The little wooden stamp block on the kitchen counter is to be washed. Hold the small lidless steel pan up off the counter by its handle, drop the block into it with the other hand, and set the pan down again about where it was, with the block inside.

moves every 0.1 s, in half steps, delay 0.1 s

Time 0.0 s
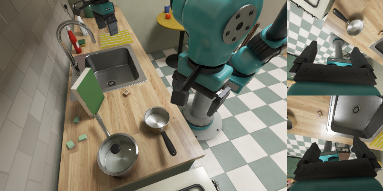C549 R453567410500600500434500575094 L527574307501600500434500575094

hold
R502506496 L500506498502498504500
R504516488500498500500 L500518498504496512500
R508534476 L502534494506494522500
R512552468500496500465 L502550492508490534460
R515568460500494500500 L504564488515486542460
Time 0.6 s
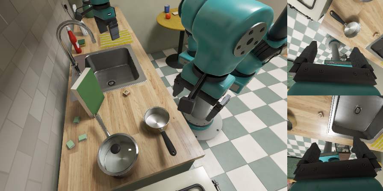C549 R454573407500600500433500574090 L527579307488599503432490573090

R517578454500494500500 L506570486517486546460
R515582454500494500500 L508572484519486546468
R515586456500494500500 L512574482521486548500
R515584460498494500500 L512570482521488548500
R515586460498494500500 L512572480523488548500
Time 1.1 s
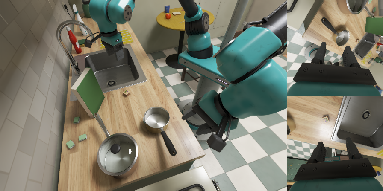C549 R458594395500600501429500570059 L529599303447584515436449558045

R514588464500494500500 L510570480523488546500
R512586468500494500500 L510570482525490546500
R510584472 L504566484525492546500
R508578476498496502500 L500562486525494544500
R506570482500494502500 L496554488525494542500
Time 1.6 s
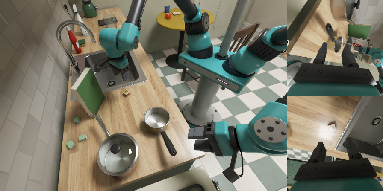C549 R461618386500600500425500567059 L531618298417550523460416537044

R506558488500494500500 L494544490520496536500
R504544494 L494530494514498526500
R502528496 L496520496508500516500
R500516498 L496512498504500508500
hold
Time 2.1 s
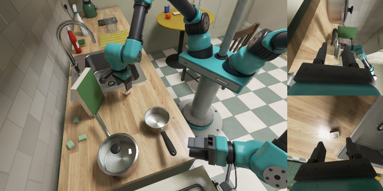C549 R463631383500600500423500564059 L530627296407525526481405524044

hold
hold
R500502500 L498500502
R500512500 L482506506
R500524500 L464512510
R498536500 L446518517
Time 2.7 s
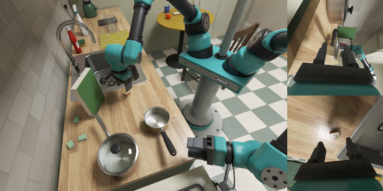C549 R462632383500600500423500564059 L528628297407524526482404523044

R498542500 L434520521
R500544500 L434520519
R500536500 L446516515
R500528500500498500500 L460512513
R500518500 L474508508
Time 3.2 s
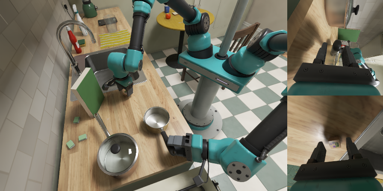C549 R462642383500600500423500564059 L514632301407524526482405523044

hold
L496500500
R500500500500500500460 L500500500502500500460
R500500500500500500460 L500500500502500500460
R500500500500500500460 L502500500500500500460
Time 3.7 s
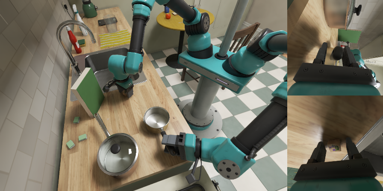C549 R462645383500600500423500564055 L509633303407524526482404523043

R500500500500500500460 L500500500500500500466
R500500500500500500463
L500500500
R500498500
R500484500 L500488500
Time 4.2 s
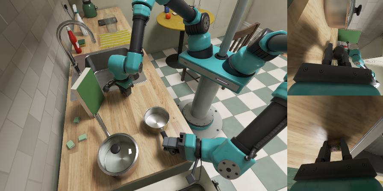C549 R462645383500600500423500564030 L509633303407524526482404523017

R502464498 L500474500
R506438494 L500456500
R512422486 L500442500
R520410476 L500434502
R528412466 L500436500
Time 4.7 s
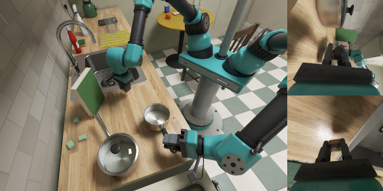C549 R463632381500600500423500564030 L509625303407524526481404523017

R535420458 L502450500
R537436453 L500468500
R531454460 L500484500
R524472472
R512488486
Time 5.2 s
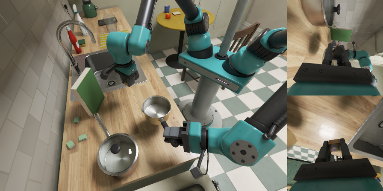C549 R471614372500600500423500564030 L509614303407524526481404523017

R504496496
hold
hold
R506492492
R518480478
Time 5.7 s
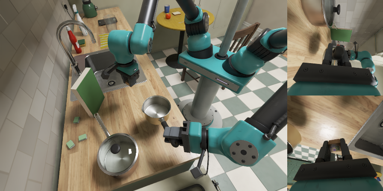C549 R474611369500600500423500564030 L509614303407524526481404523017

R533472460
R547470445
R555474435
R561480429
R563490425
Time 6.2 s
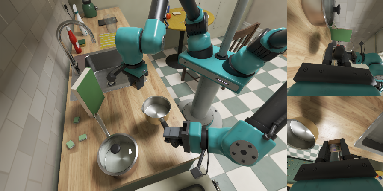C549 R485604355500600500423500564030 L509614303407524526481404523017

R561498427
R557510431
R551522437
R537540455
R522554476
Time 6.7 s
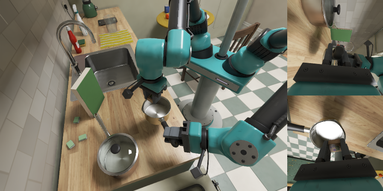C549 R499605338500600500423500564030 L509614303407524526481404523017

R508554492
R502546498
R500532500
R500520500500500500513
R500508500
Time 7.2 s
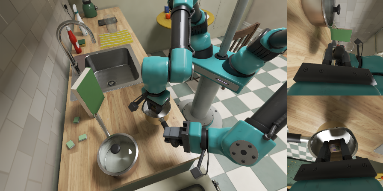C549 R502618335500600500423500564030 L509614303407524526481404523017

hold
hold
R500498500 L500500500
R500484500 L500510500
R500468500 L500522500
R498452502 L500536500
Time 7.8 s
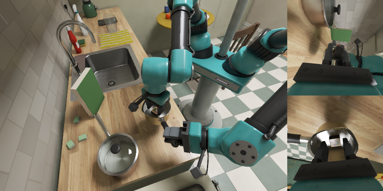C549 R502618335500600500423500564043 L509614303407525526481404523017

R494442508500500500540 L500546500
R484442524500500500540 L500552500
R473446540500500500540 L500552500
R463456557500500500538 L500546500
R457468565 L500538500
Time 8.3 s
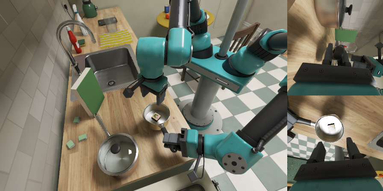C549 R500605338500600500423500564061 L509625303407524526481404523017

R455482567 L500528500
R459494561 L500518500
R471500544 L500508500
R480502532 L500504500500500500516
R490500516
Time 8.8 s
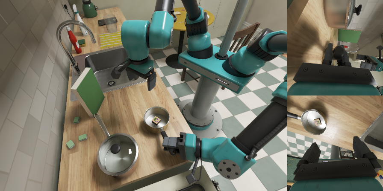C549 R489599356500600500423500563094 L509634303407524526482404523017

hold
hold
L502500500
L512496496
L526492492
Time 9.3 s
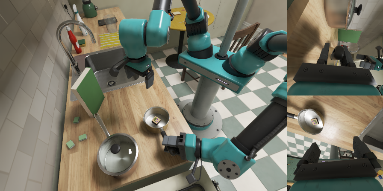C549 R487599358500600500423500563094 L509634303407524526482404523033

L546486487
L560480485
L568470481
L566462481500500500540
L556452483500500500540
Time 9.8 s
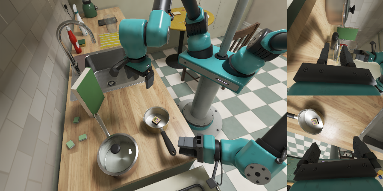C549 R487599358500600500423500563094 L524628299407524526482404523035

L544446489500500500540
L526454494500500500540
L514468496500500500537
L504484498
hold
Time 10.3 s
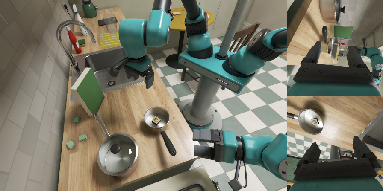C549 R487599358500600500423500564094 L532616296406524526481404523080

L500500500
hold
hold
hold
hold
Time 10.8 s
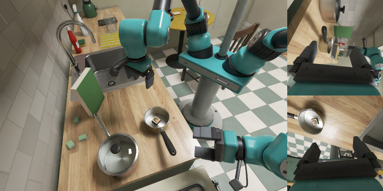C549 R487599358500600500423500564094 L532616296406524526482404523094

hold
hold
hold
hold
hold
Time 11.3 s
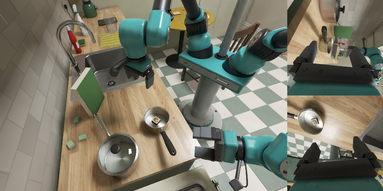C549 R487599358500600500423500564094 L532616296406524526482404523094

done
